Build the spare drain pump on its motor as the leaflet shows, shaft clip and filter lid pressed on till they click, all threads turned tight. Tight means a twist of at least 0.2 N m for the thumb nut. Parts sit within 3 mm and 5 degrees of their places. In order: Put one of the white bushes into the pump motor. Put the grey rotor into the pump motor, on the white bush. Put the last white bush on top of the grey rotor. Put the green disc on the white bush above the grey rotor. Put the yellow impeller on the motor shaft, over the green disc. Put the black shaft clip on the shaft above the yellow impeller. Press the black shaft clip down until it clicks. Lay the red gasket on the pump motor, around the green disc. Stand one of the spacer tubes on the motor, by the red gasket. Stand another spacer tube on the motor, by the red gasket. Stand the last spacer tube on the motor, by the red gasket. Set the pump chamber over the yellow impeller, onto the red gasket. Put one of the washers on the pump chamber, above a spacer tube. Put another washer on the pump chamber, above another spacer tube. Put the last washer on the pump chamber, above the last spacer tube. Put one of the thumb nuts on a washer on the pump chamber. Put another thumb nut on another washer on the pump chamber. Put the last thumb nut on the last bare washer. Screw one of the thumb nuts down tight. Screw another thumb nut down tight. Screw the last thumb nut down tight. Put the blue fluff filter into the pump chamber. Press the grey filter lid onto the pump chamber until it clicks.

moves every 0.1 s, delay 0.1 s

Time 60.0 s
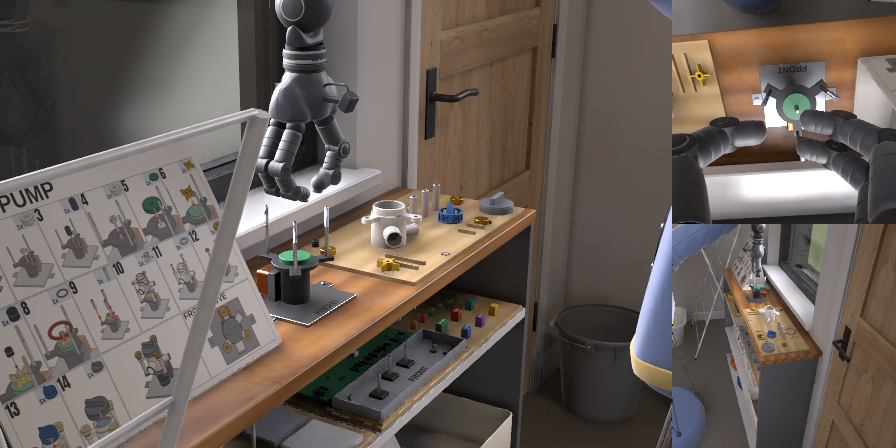C519 R491601589500600500439500421029t500472659i515524660m485524660e567485660

R515500509500459499500t500503500e513489505
R514501509500455499500t500504500e514486502
R516501511500454499500t500502498i500497499m500498499e516486504
R522502515500453500500t500502500i500499500m500500499e520487509
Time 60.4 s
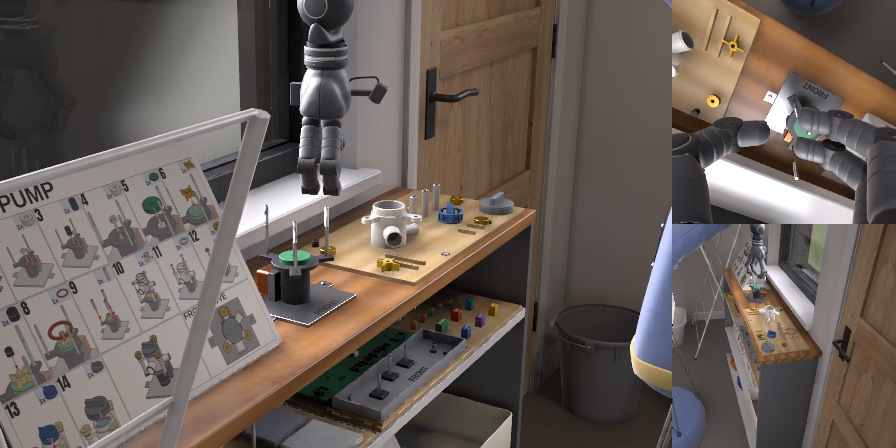C519 R498601594500600500495500400023t500476659i515521660m485521660e574479663

R525502518500453500500t500501500i500501500e522487511
R525502517500453500500i500501500m500501500e521488510
R522503515500453499500e519489508
R519505513500453499500e516491505
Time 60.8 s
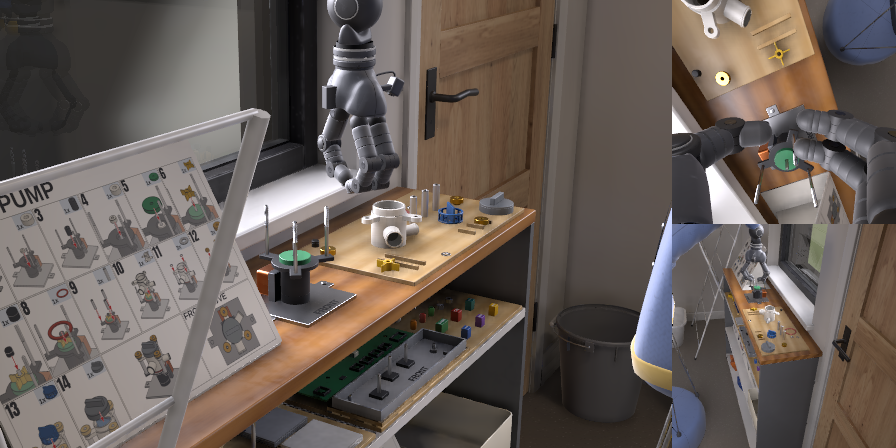C519 R508602602499600500560500420021t500477659i515521660m485521660e584473668

R516506511500454500500e514492504
R515508510500460500500
R513509509500469500500
R514516509500483500500
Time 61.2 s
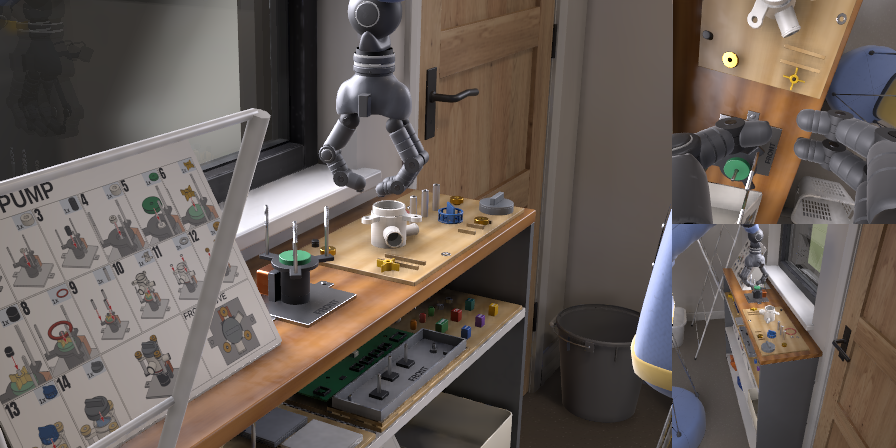C519 R515606607500600500596500472021t500477659i515521660m485521660e590469670

R514524509
R511530507e493515510
R507531504501500500500
R504532501
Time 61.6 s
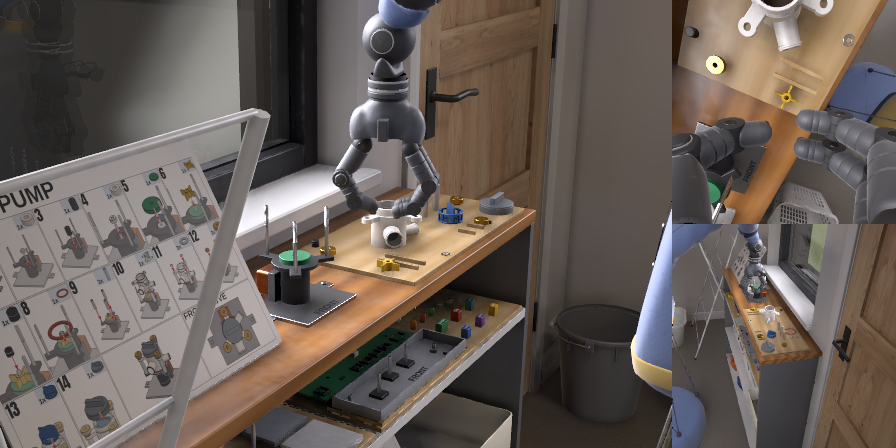C519 R520617611500600500598500481021t500477659i515521660m485521660e590473674

R502532499500500500500
R501526499
R500520499e489513502
R500510499
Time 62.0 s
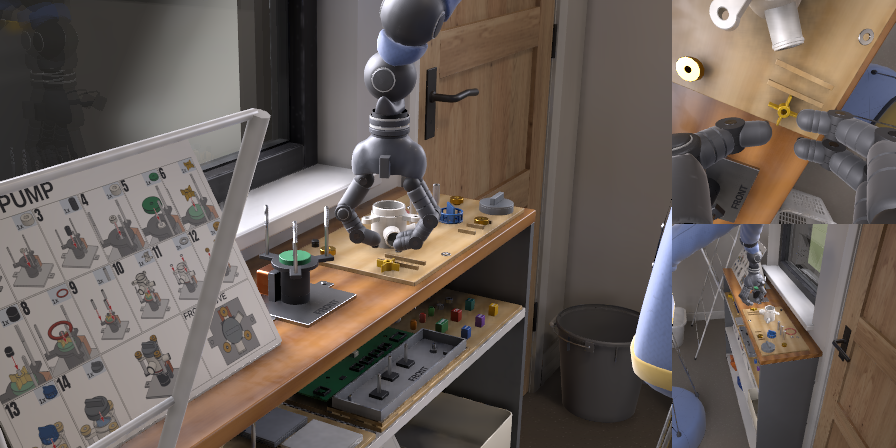C519 R520630611500600500598500481021t500477659i515521660m485521660e583481676

hold
hold
hold
hold
R500502498
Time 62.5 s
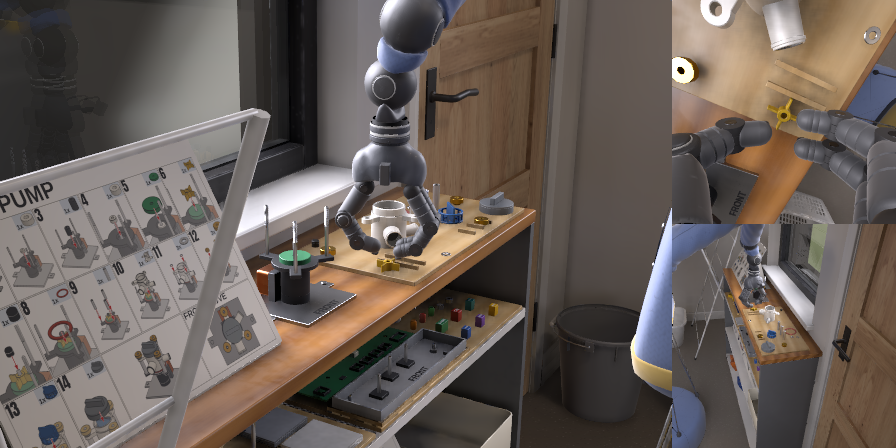C519 R520632611500600500598500481021t500477659i515521660m485521660e582482676

R500506498
R500508498
R501509499
R501508499
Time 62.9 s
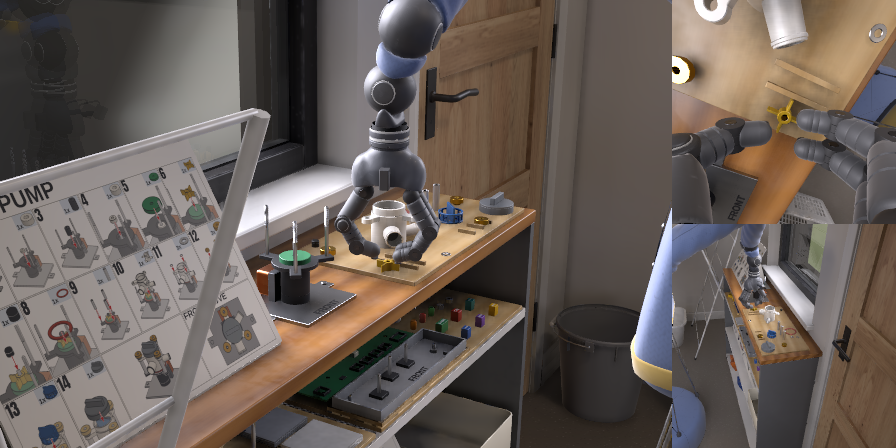C519 R520634611500600500598500481021t500477659i515521660m485521660e581484676

R500506499
R500504499
R500503498
hold
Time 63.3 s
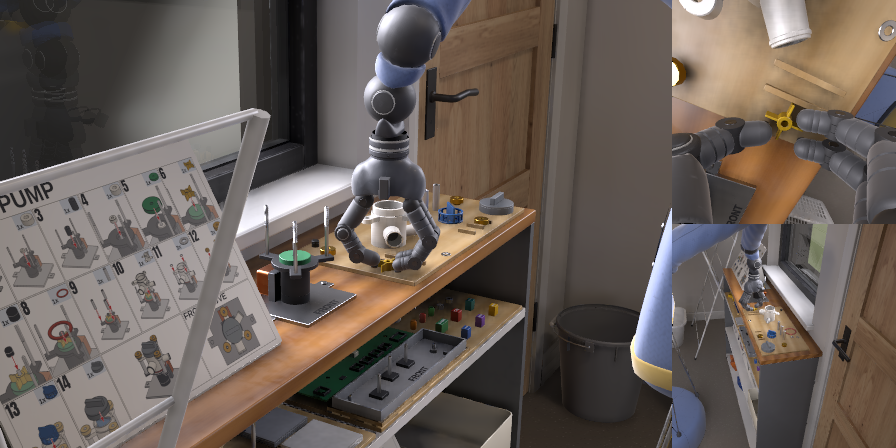C519 R520637611500600500598500481021t500477659i515521660m485521660e579486676

hold
R501500499
hold
hold
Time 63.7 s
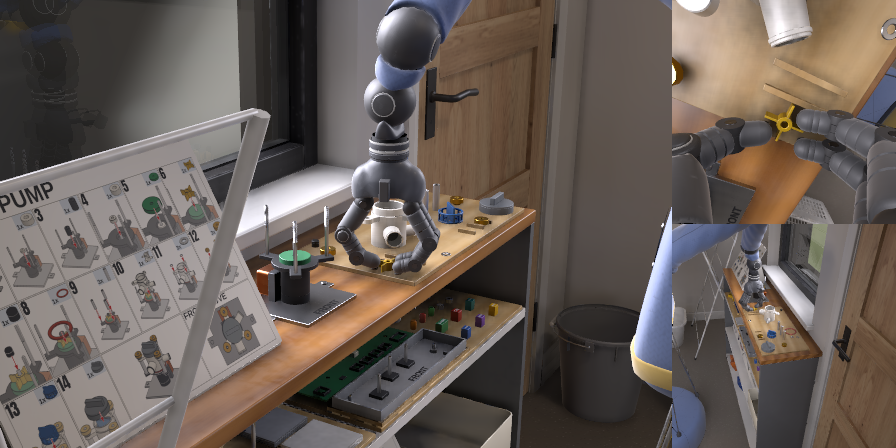C519 R520638611500600500598500481021t500477659i515520660m485521660e579487676

hold
Rt500505500i500496501m500496501
hold
Rt500505500i500495500m500495500
Rt500504500i500495500m500495500
Rt500503500i500495500m500495500
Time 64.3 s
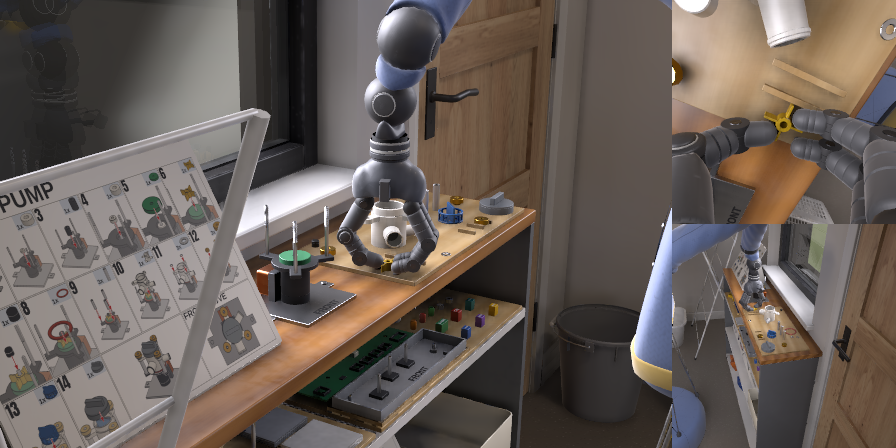C519 R520638611500600500598500481013t500482659i515517660m485517660e579487676

Rt500498500i500499500m500495500
Ri500501500m500495500
Rm500495500
Rt500501499i500498499m500500499
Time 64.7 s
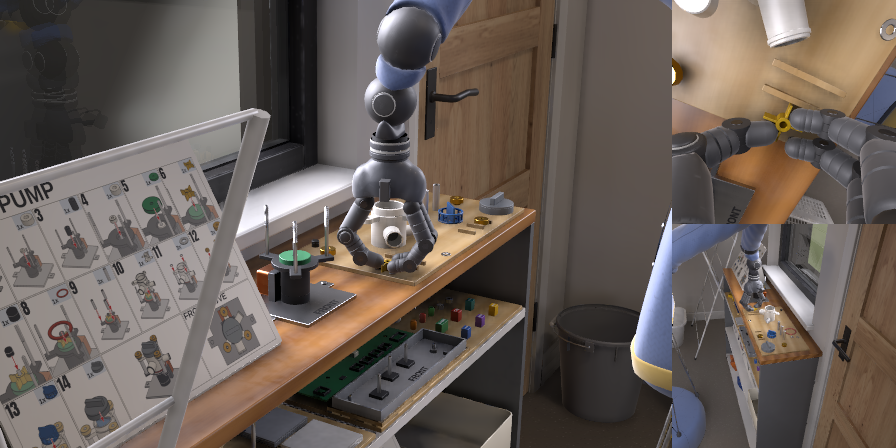C519 R520638611500600500598500481009t500482659i515515661m485511660e579487676

Rt500504499i500496499m500499499
Rt500505498i500496498
hold
R500498499t500503499i500496499
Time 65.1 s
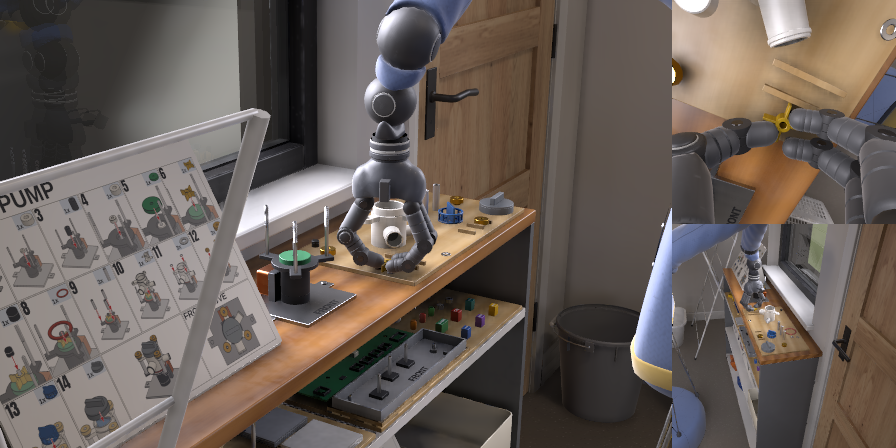C519 R520638611500600500598500481006t500483658i515514660m485509660e579487676

R500496499m500499499
R500494499
R500493498t500503499
R500491498
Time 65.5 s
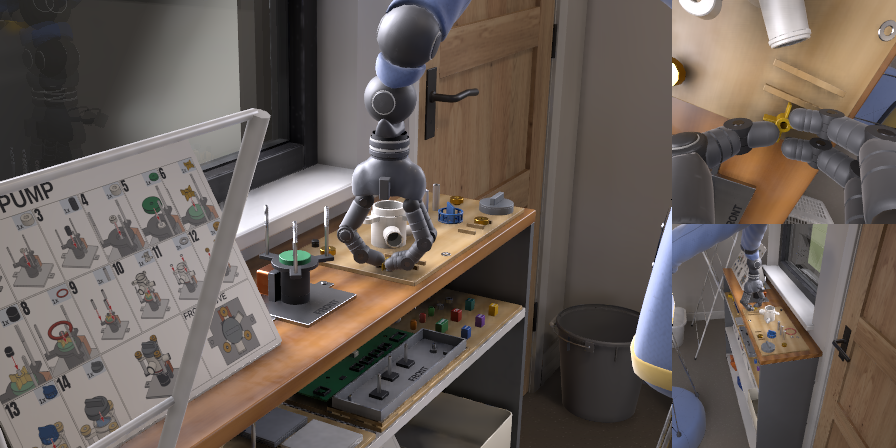C519 R520637611500600500598500481005t500484658i515514661m485509659e579486676

R500489499
R500489499
R500490499e504494498
R500492499
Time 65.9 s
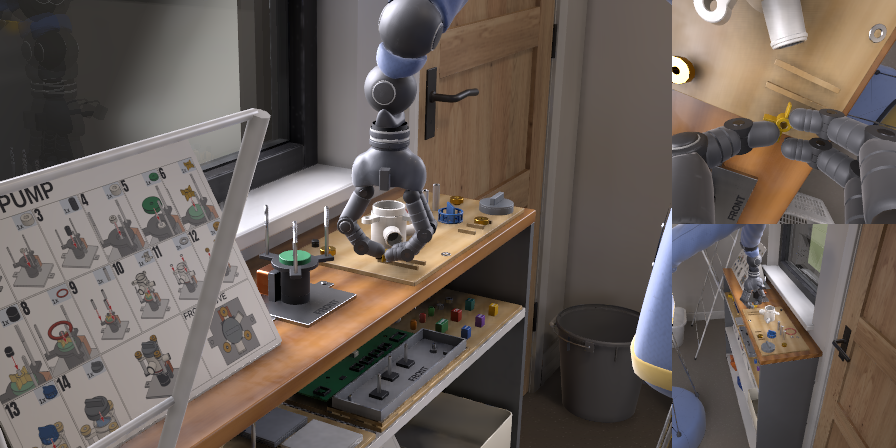C519 R520633611500600500598500481005t500484658i515514661m485508659e581484676

hold
hold
hold
R500489499
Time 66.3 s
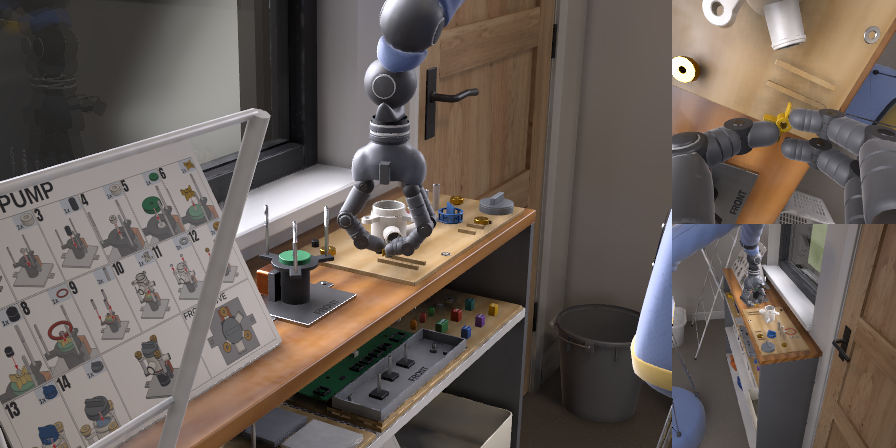C519 R520631611500600500598500481005t500484658i515514661m485508659e582482676

R500477498
R499464497i500495497m500499500
R496457495e517477492
R488456490500502499500e511477486
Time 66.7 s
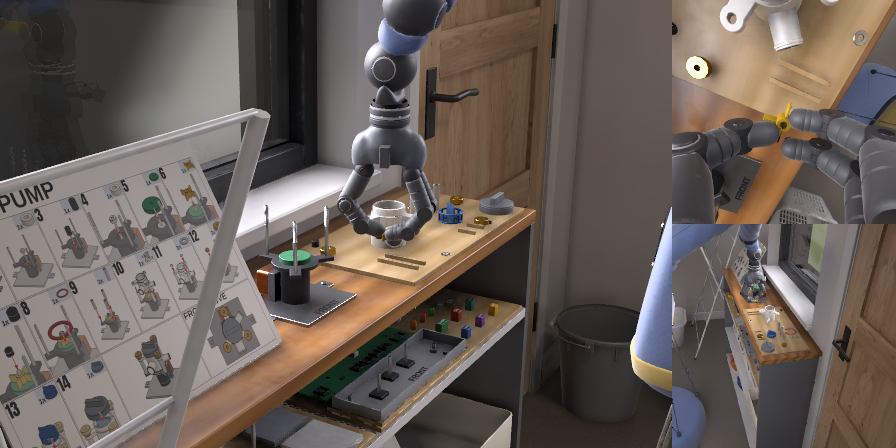C519 R520623611500600500598500481004t500484658i515514661m485508659e586477675

R482461485500507499500
R481474486500523499500
R483483488501540500500e490505496
R482488487501548500500e486509496
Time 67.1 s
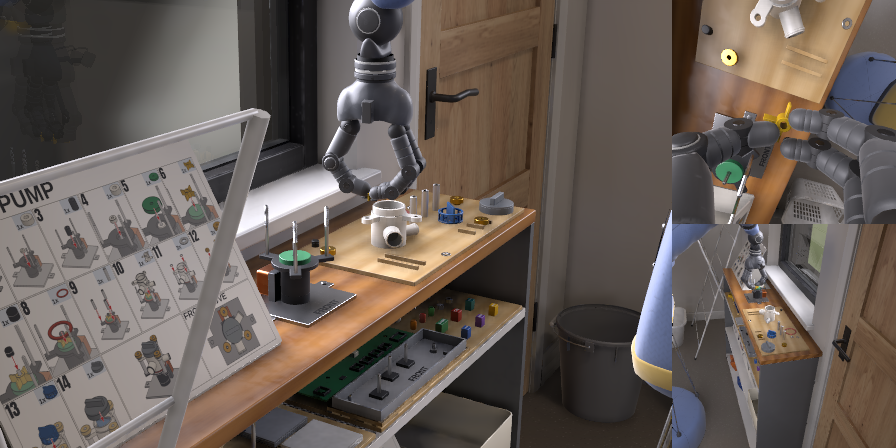C519 R514607606500600500594500466004t500484658i515513660m485508659e589470670

R479488483500550500500e482510494
R475488479500550500500e478512491
R472487478501550500500e476512488
R474489479501550500500e477514488
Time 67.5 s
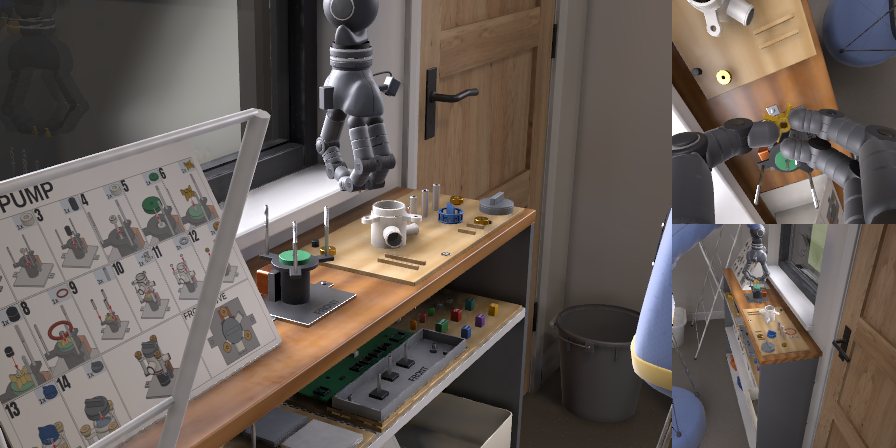C519 R504602600500600500547500412004t500484658i515513660m485507659e582474667

R477490482501550501500e480514491
R481493485500549501500e482515494
R484496487500546501500e483516496
R485499488500538500500e483515495
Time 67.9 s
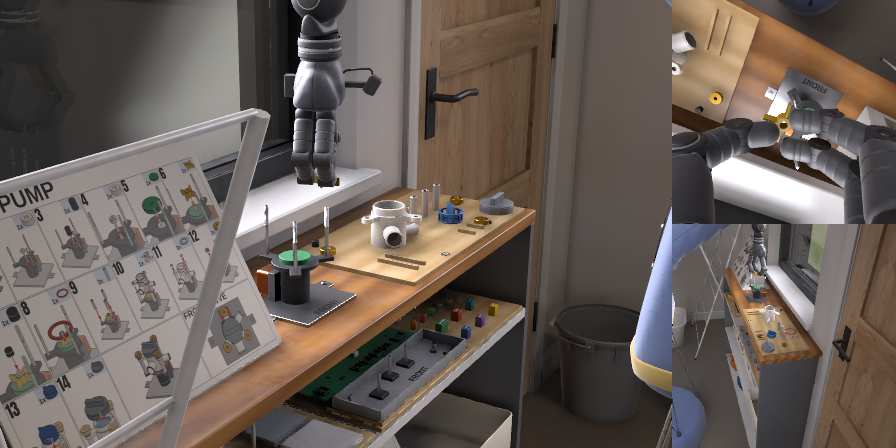C519 R494598593500600500474500403004t500484658i515513660m485507659e573479662

R485503488500527500500
R485510487501514501500
R485519487501505501500
R489525491
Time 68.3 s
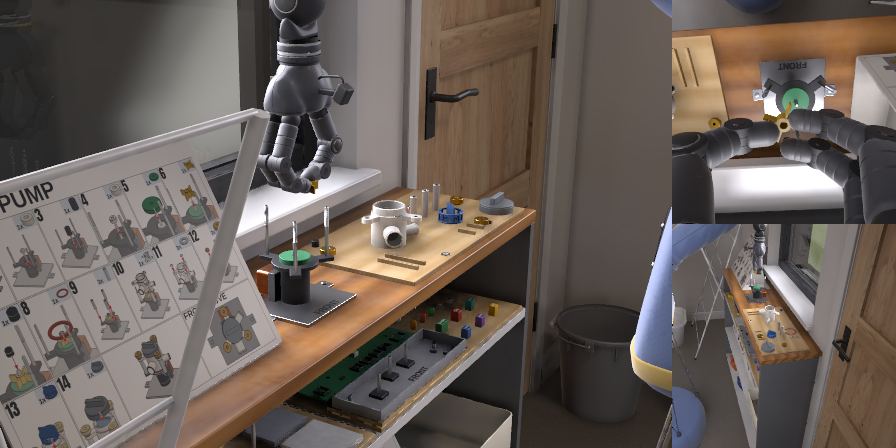C519 R488599588500600500437500422004t500484658i515513660m485507659e566485658

R494528494
R499526497
R501520498e493512502
R501511499e497506501
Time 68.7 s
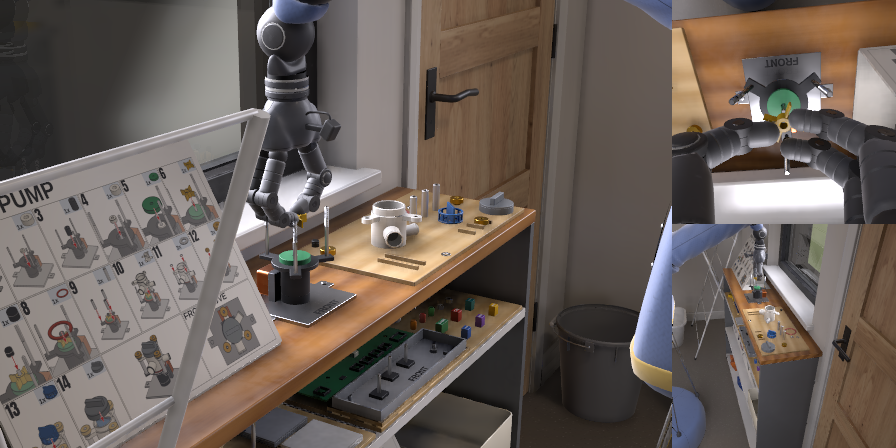C519 R484611585500600500436500423004t500484658i515513660m485507659e560492657

hold
hold
hold
R499500498
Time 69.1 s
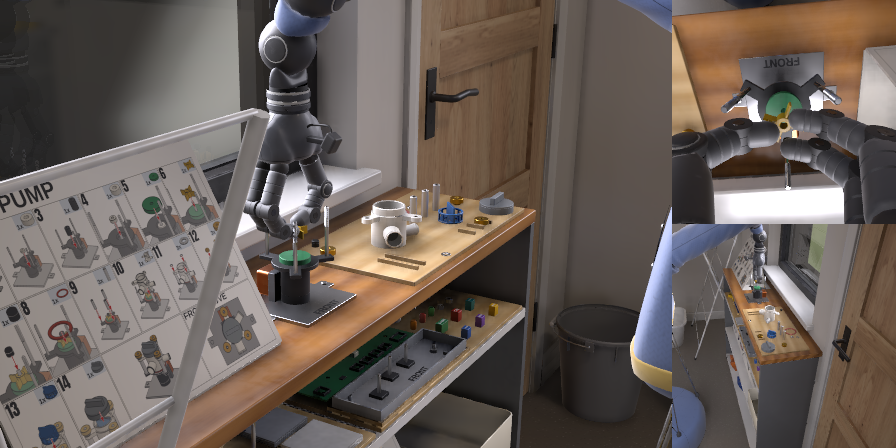C519 R484614585500600500436500423004t500484658i515513660m485507659e559493657

R499501498
R499502499
R500503499
R501504498
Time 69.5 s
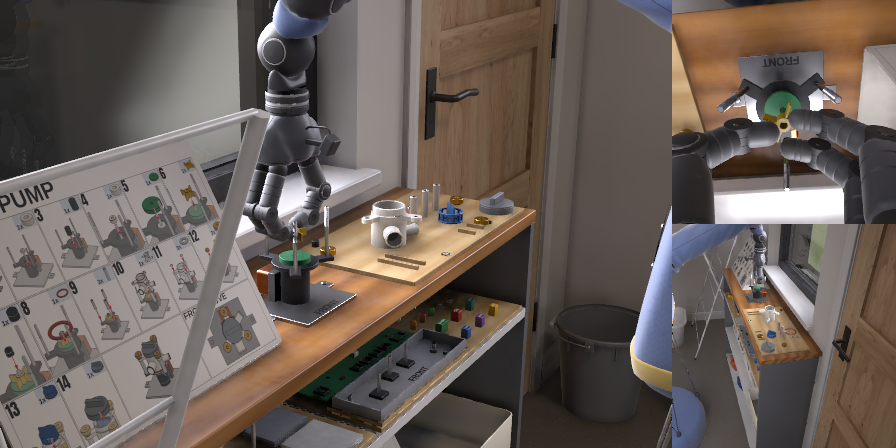C519 R484615585500600500436500423004t500484658i515513660m485507659e559494657

R501506498
R500508499
R500510499
R500509498
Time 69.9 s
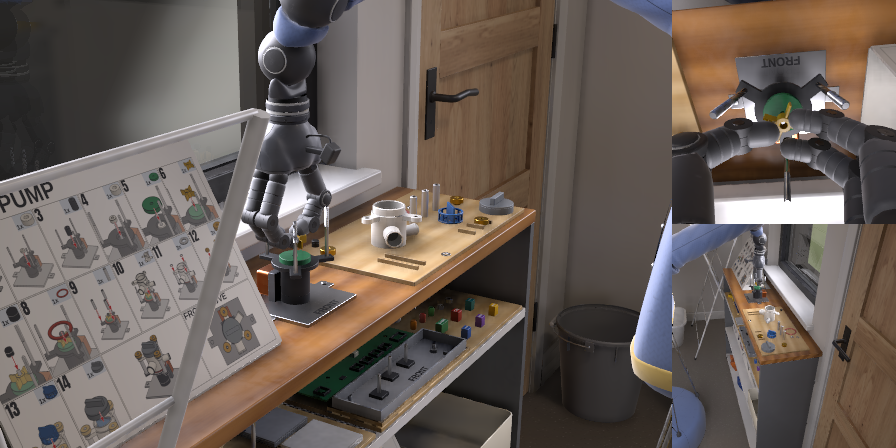C519 R484618585500600500436500423004t500484659i515513660m485507659e558496657

R501506498
hold
hold
hold
